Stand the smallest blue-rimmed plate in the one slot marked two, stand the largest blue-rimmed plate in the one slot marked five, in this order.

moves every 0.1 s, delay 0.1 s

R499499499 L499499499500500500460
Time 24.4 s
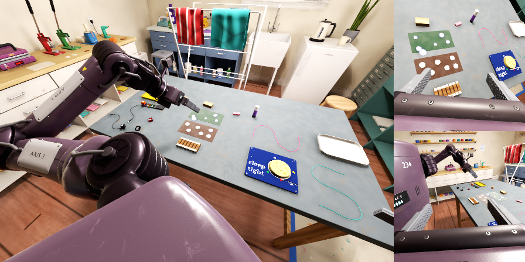C546 R568568256425507565565499576110e588579138 L493586367561573530566475429110e402564298

L502504506503500499460
L508512516509501498460
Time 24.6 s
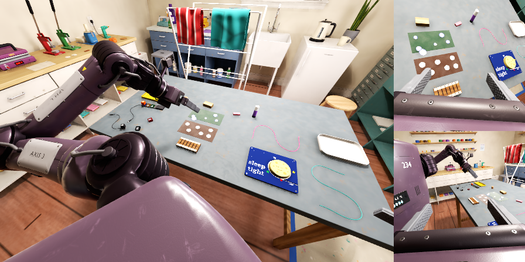C546 R568568256425507565565499576110e588579138 L493587368561572532566476429110e402564298

L513520525511501497500
R500500499 L515526532511500496460
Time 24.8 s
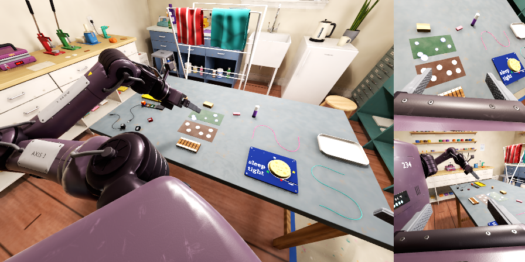C546 R568568256425507565565499576110e588579138 L496591373563568537565480426092e402566298

L517529536510500497460e504509512
L517530536509501497460e507509518
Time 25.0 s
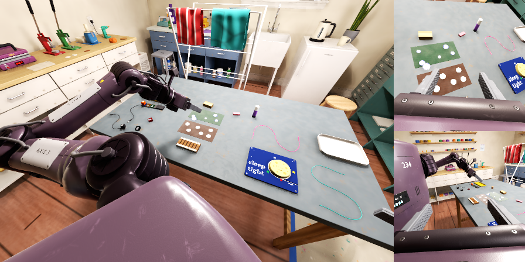C546 R569568256425507565565499576110e588579138 L499596379564565540564483425070e402566299

L516531534508501497462
L515531533508500498500
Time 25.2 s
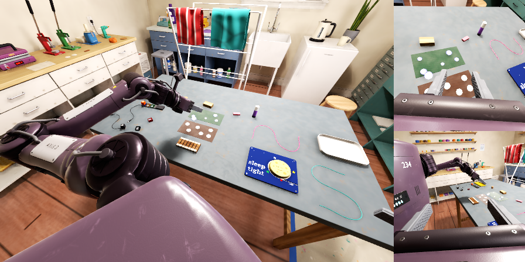C546 R569568256425507565565499576110e588579137 L504605389567560544563487423034e405568305

L515532533508500498500
L515534532509500497500e512506523
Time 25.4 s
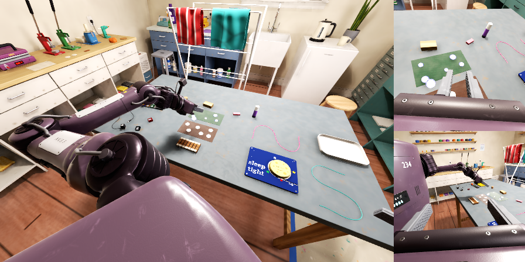C546 R569568256425507565565499576110e588579137 L507610395567558547563490423025e406568308

L514535529509500497500e514508523
L512536525509500498500e514504523
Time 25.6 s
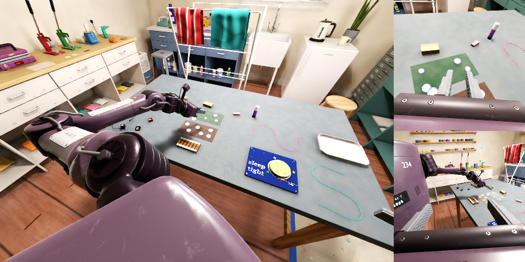C546 R568568256425507565565499576110e588579137 L511620403569552551562494422025e410570315

L509533518509501498500e513503520
L505527510507501498500e510503514
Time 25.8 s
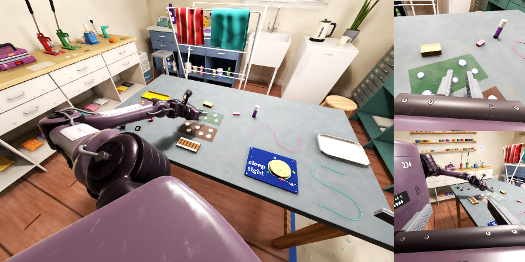C546 R568568256425507565565499576110e588579137 L513626407569549553562497421025e412570318

L501516504e507502509
L500505500e503502503
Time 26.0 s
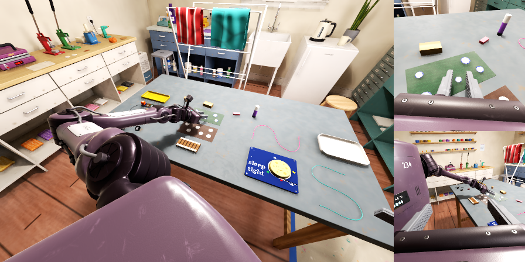C546 R568568256425507565565499576110e588579137 L513632409570546554561500421025e414571321

L500500499
hold
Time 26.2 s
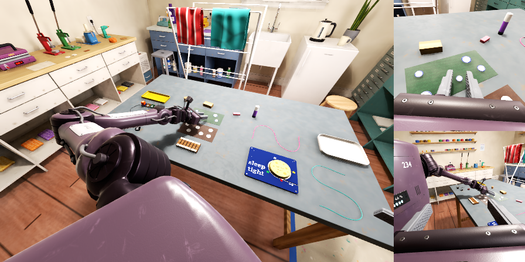C546 R568568256425507565565499576110e588579137 L513633409570546554561500421025e414571322

hold
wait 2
L500498498
